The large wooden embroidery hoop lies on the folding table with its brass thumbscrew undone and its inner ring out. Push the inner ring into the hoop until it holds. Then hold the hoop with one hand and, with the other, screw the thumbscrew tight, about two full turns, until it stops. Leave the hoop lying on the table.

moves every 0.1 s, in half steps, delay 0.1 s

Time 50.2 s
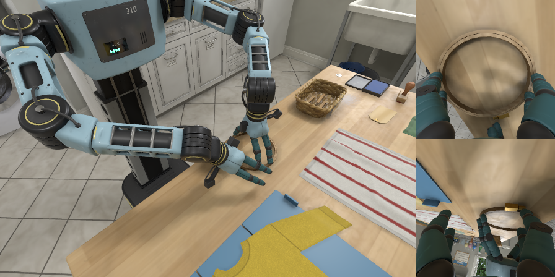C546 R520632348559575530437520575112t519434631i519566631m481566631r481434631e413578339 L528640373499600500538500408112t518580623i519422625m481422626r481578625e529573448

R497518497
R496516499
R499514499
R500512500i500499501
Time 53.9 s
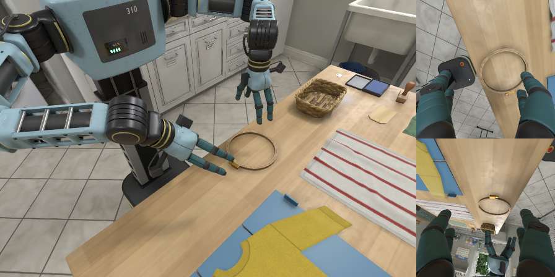C546 R492605339559575530437520575112t519434631i519567631m481566631r481434631e383564327 L529611390500600500539500408112t518567631i519434631m481433631r481566631e536561467

done
